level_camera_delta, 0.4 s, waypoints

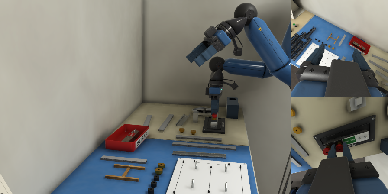R 331 419 1613, 0 100 0, 34 0 94, 24. L 166 125 1174, -74 66 -10, -13 0 99, 94. Base. Camera 497, 0 21 98, 100 0 0

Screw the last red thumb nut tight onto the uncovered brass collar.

R500500499500609501476 L500500499 B500500500
